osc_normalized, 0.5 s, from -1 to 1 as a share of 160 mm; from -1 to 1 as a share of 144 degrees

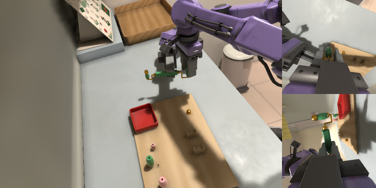R 540 51 109, -8 100 -2, 0 -2 -100, 19. L 475 50 117, -1 1 -100, -46 89 1, 37. Base. Camera 476 623 604, 23 -67 -71, -97 -15 -18

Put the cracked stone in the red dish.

[0.000, 0.000, 0.000, 0.000, 0.000, 0.000, 1.00, 0.002, -0.008, 0.004, -0.002, -0.002, 0.000, 0.64, 0.000, 0.000, 0.000]
